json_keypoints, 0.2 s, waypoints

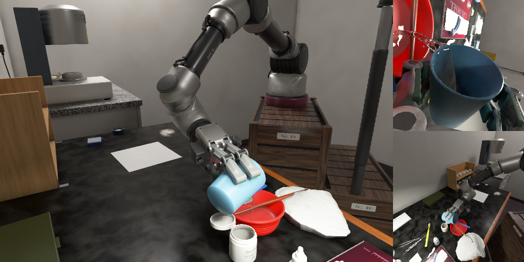R 344 695 117, -65 66 -38, -18 36 92, 69. Camera 286 1145 376, 29 -90 -31, -96 -30 -3
{"arm": {"points": [422.3, 616.7, 162.5, 352.2, 679.6, 76.0, 336.2, 711.2, 157.4]}}

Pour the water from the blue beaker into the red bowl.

{"arm": {"points": [420.3, 616.0, 164.6, 352.0, 682.2, 80.4, 331.9, 706.9, 157.3]}}
